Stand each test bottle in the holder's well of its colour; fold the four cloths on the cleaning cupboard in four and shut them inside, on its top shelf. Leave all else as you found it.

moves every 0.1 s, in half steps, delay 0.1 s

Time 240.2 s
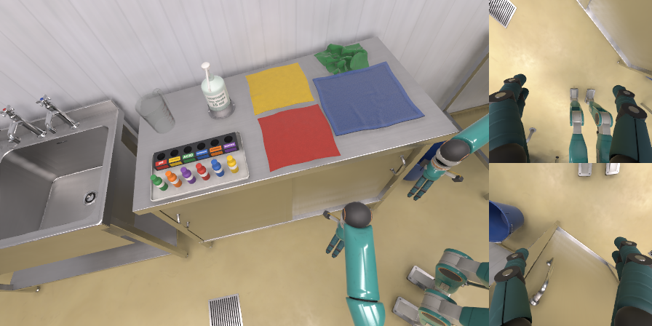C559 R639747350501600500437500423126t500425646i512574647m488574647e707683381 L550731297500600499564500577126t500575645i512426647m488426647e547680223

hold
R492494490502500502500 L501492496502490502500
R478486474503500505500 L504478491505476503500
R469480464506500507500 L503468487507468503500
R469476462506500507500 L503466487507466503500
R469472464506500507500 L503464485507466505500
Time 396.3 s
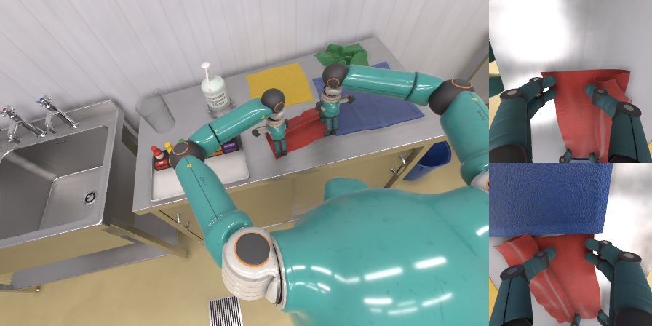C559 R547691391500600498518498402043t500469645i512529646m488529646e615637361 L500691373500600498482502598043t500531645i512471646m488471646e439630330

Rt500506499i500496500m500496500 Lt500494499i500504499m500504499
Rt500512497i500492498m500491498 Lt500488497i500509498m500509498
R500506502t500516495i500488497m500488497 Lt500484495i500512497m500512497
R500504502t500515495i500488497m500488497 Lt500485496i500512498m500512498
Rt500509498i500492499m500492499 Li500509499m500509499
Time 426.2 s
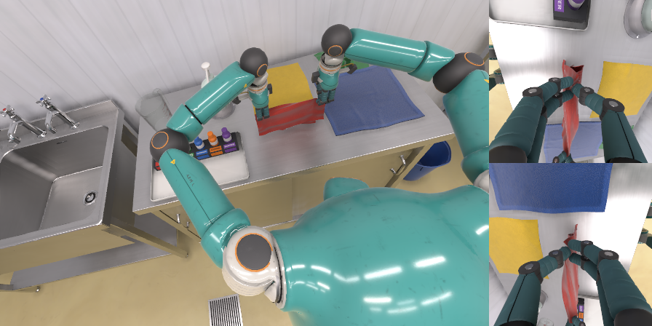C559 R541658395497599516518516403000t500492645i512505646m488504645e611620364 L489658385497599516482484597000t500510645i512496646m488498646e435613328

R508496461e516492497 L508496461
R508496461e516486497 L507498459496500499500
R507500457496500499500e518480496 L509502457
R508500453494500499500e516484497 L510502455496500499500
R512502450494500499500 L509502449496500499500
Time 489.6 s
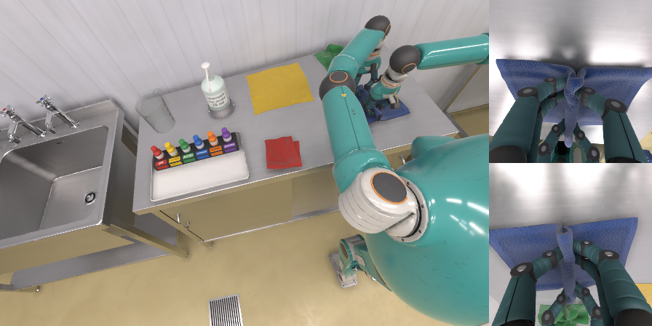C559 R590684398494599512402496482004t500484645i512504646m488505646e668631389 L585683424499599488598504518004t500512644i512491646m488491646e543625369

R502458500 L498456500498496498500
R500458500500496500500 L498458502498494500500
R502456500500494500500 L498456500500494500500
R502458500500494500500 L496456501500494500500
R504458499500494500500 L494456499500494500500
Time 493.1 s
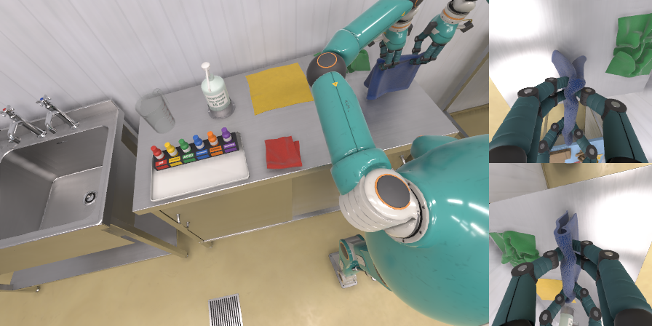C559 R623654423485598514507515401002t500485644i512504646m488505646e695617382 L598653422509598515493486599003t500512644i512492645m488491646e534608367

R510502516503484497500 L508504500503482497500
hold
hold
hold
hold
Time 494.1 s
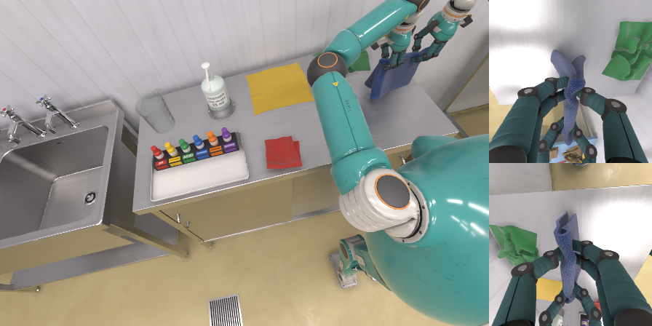C559 R625655426485598514517517403002t500485644i512504646m488505646e696617382 L599654422509598518483483597003t500512644i512492645m488491646e534608367

hold
hold
hold
hold
hold
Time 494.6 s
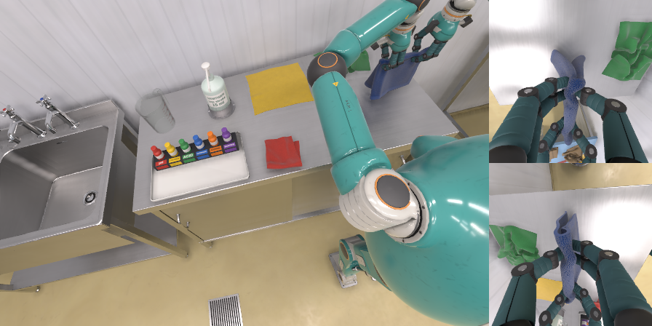C559 R625655426485598514517517403002t500485644i512504646m488505646e696617382 L599654422509598518483483597003t500512644i512492645m488491646e534608367

hold
hold
hold
hold
hold
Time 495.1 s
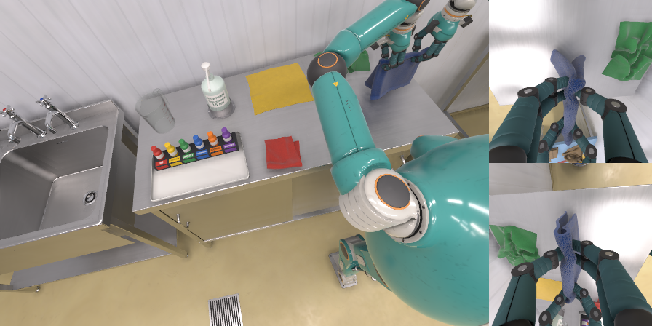C559 R625655426485598514517517403002t500485644i512504646m488505646e696617382 L599654422509598518483483597003t500512644i512492645m488491646e534608367

hold
hold
hold
hold
R495498524513500503500 L493502522513498503500e498506500
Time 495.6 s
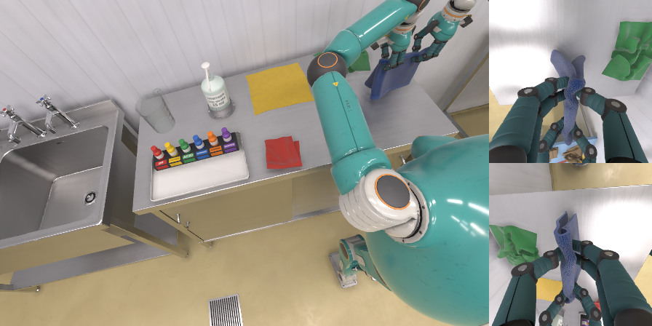C559 R625655426485598514517517403002t500485644i512504646m488505646e696617382 L599654422509598518483483597003t500512644i512492645m488491646e534608367

R491496545526500507500 L489502543524498505500e496506501
R493498541530500506500 L492502537528500506500
R496504521528500506500 L494504520528500506500
R500514498522500505500 L498514498522498505500m500520490
R504528481515500503500 L502530479515498503500
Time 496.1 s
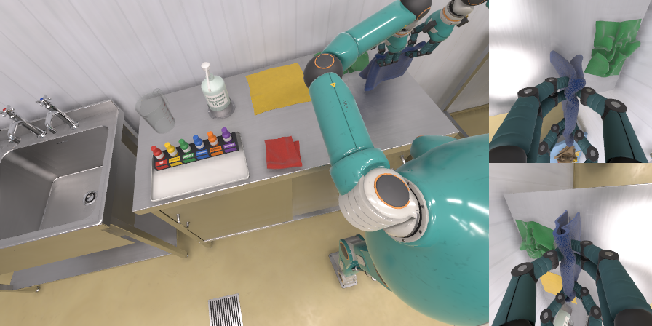C559 R623655434481592534517538409002t500485644i512504645m488505646e698619381 L598655430505592539483463591003t500512645i512492645m488492646e532608367

R506534472509500502500 L506536470511500502500
R507532468507502503500 L505534468506500501500
R508528463 L506528464
R508522461i500483491 L506522462
R508518461500500500500 L505520460
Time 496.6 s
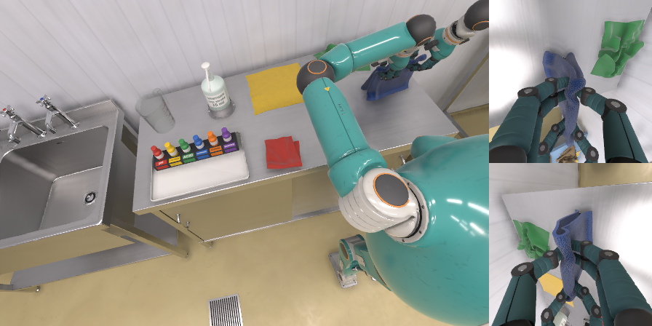C559 R625663426480589541516544412002t500485644i512504645m488505646e705623377 L599663421504589545483456588003t500512645i512492645m488492646e528612367

R507520459 L505520460
R508522461 L506522462
R508522463498500498500 L506522464498500500500
R508522463496500499500e514498491 L506522464496500501500
R508524463494500499500 L507524466494498499500
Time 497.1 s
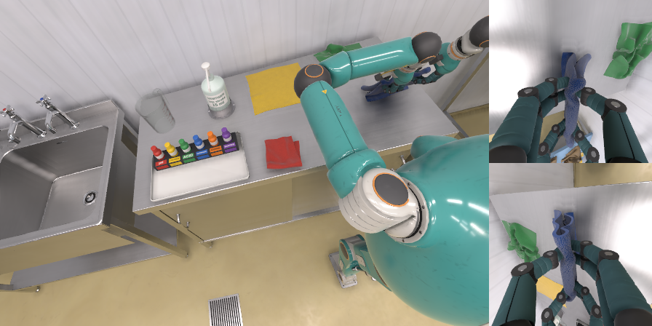C559 R626668415480589540516543411002t500485644i512504645m488505646e710625374 L601668411504590544484457589003t500512645i512492645m488492646e526614367

R507526466 L507526466
R507526466496500499500 L507524466496500499500
R507524466496500499500 L507524466496500499500
R509524465496500499500 L506524464496500499500
R509524465496500499500 L506524464496500499500
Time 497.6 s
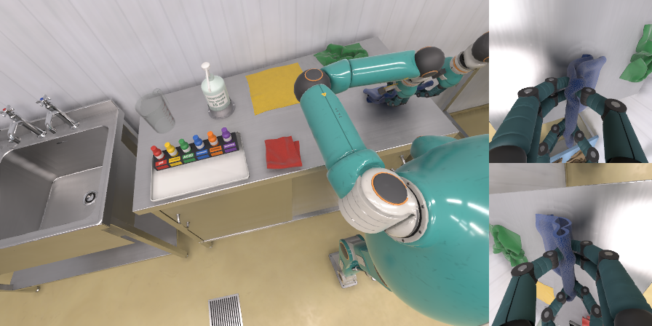C559 R628675406481591536516540410002t500485644i512504645m488505646e713626371 L603675401504591540483461590003t500512645i512492645m488492646e526618367

R506524464494500499500 L507524466494500499500
R506524464494500499500 L506524464494500499500
R508524463491500498500 L506524464494500499500
R508522463491500498500 L506522464491500498500
R508520463491500498500 L506520464491500498500
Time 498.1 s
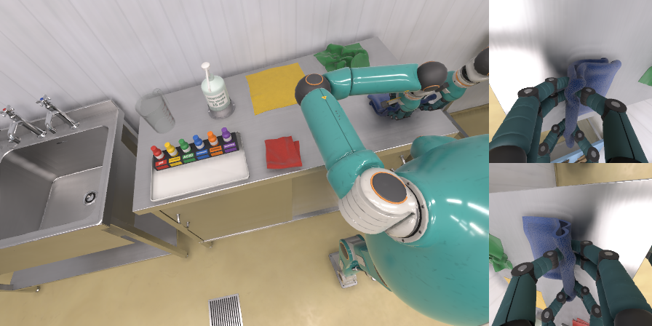C559 R630681396482593531517534407002t500485644i512504645m488505646e715628369 L605681391505593535483466592003t500512645i512492645m488492646e527622367

R508518463491500498500 L506518462491500498500
R508514463491500498500 L508514461491498498500e506506499
R508512461491500498500 L508510461491498498500
R508508461491498498500 L506508464489500498500
R505506476494500499500 L503506477
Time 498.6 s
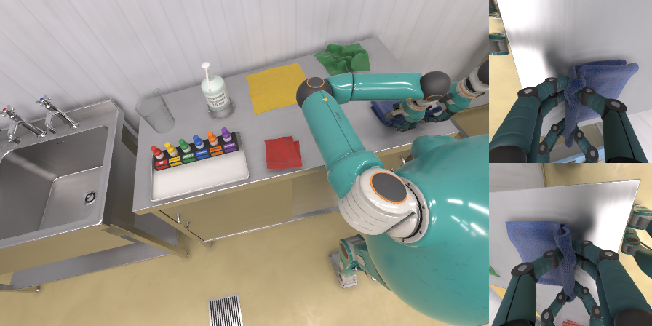C559 R632686385483596523517526405002t500485644i512504645m488505646e716629367 L607685381507596528482474595003t500512645i512492645m488492646e528625367

L500500492
hold
L500500500
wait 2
R500498498498498500500 Li500516492
R501498496t500513494i500494496m500492495 L500500498498500500500t500487493i500507496m500509495
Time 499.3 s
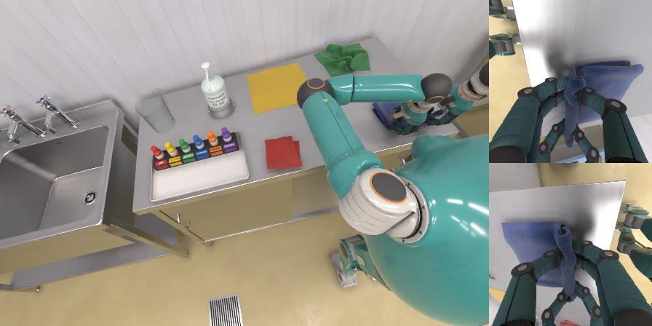C559 R632686383483596522517524405002t500485644i512504645m488505646e717629367 L607686379507596526482476595003t500512645i512492645m488492646e528626367

R501500496498500498500t500494500i500515501m500514500 L501498494496500499500t500508500i500488501m500489500
R501500496496500499500t500480501i500528501m500528500 L501498494496500499500t500523501i500477501m500478500
R501498496496500499500t500477501i500526501m500527500 L499500496496500499500t500526501i500473501m500475500
R501498494496500499500t500481501i500523500m500522500 L501500496t500521501m500479500
R499500494496500499500t500493500i500511500m500510500 L501498496496500499500t500508500i500490500m500490500
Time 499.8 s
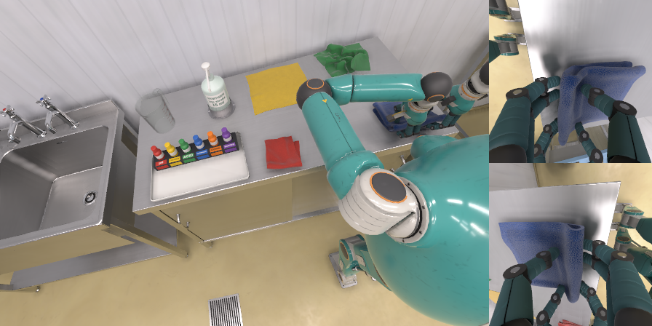C559 R633686382484597519518521404039t500470645i512525647m488526647e717629367 L607686377507597523482479596039t500529645i512473646m488474647e528626367

R499500496i500505500 L503498493t500501500i500498500
R501498496496500499500 L501500496496500499500
R501498494 L501500496
R501498494496500499500 L501498496498500498500
R501500494 L501498494496500499500
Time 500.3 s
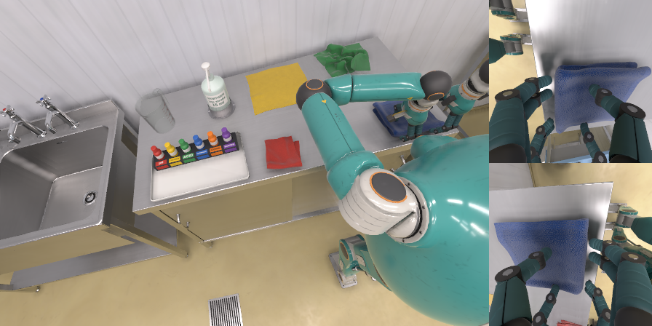C559 R633685380485598515518518403056t500463645i512536647m488536647e716629367 L607685376508598519482482597056t500537645i512465646m488464647e527626367

R501500496496500501500 L501498496
R501500496496500499500 L501500496498500500500
R501498496 L501500496496500501500
R501498494498500498500 L501500496496500499500
R501500494496500499500 L501498496
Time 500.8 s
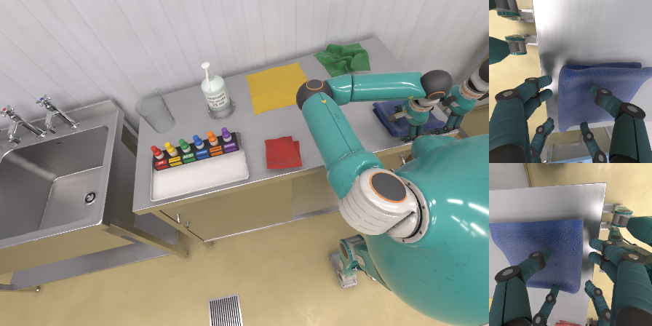C559 R633685379485598512518514403056t500463645i512536647m488536647e716628368 L608685375508598516482485597055t500537645i512465646m488464647e528627367

R501500496 L501498494498500498500
R500500498498500500500
L500500500498500500500
R500500500
L500500500
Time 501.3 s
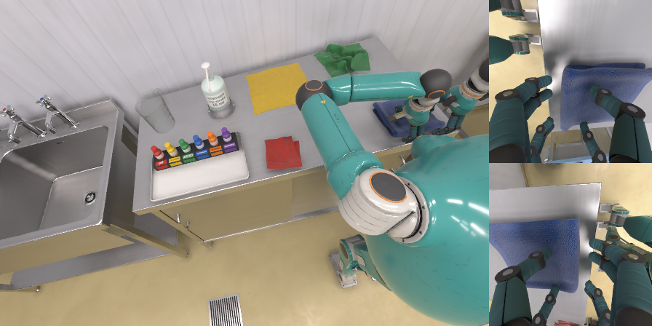C559 R633685378486598510518512402056t500463645i512536647m488536647e716628368 L608685374509599514482488598055t500537645i512465646m488464647e527627367

R500494500 L500494500
R499466504499500496500 L497466503498498502500
R498438509498502492500t500504500i500496500m500496500 L493440506497498505500t500496500i500504500m500504500
R492444512t500512500i500488500m500488500 L488446509t500488500i500512500m500512500
R487468513499502496500i500488500m500488500 L480468513499500504500t500488500i500512500m500512500
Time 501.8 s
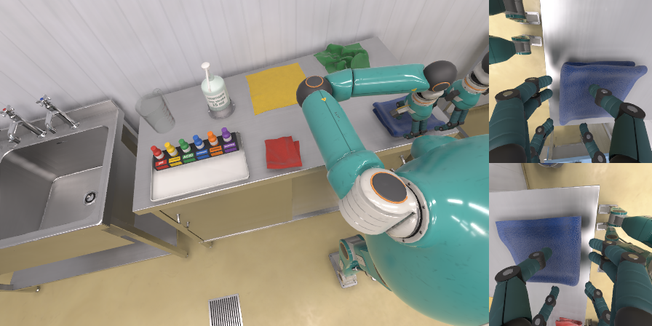C559 R633678379488599509518511402055t500463645i512535647m488536647e714624370 L607678374507599513481489598054t500536646i512465646m488465647e528623367

R479480517501500496500t500503500i500498500m500497500 L467480518499500504500t500493499i500505499m500505499
R470484521503500495500t500511497i500491498m500491498 L456482522501500504500t500498500i500502500m500502500
R462486525t500503499i500498499m500497499 L444488525501500504500t500493498i500505499m500505499
R457488528501500496500t500511497i500491498m500491498 L435490529t500485495i500511497m500512497
R454490531503500495500t500498502i500500501m500500501 L427490532501500504500t500498500i500501500m500502500
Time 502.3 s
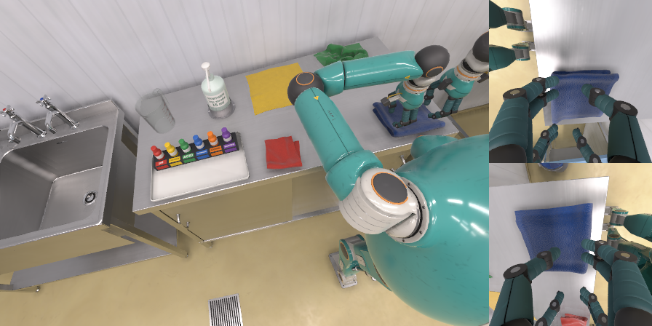C559 R626672384492599510517511402028t500478644i512523646m488523646e705623376 L597672379504599513482488598032t500525645i512476646m488475646e520618365

R450492534t500503500i500497500m500497500 L421490534501500504500t500504502i500498501
R447492536503500497500t500496502i500503501m500503501 L418492535501500504500t500508503
R445494539i500502501 L418494537501500504500
R445496539502500498500t500497501 L418496537501498506500
R447498538503500497500t500503500i500497500m500496500 L419498534t500496500i500503500m500503500
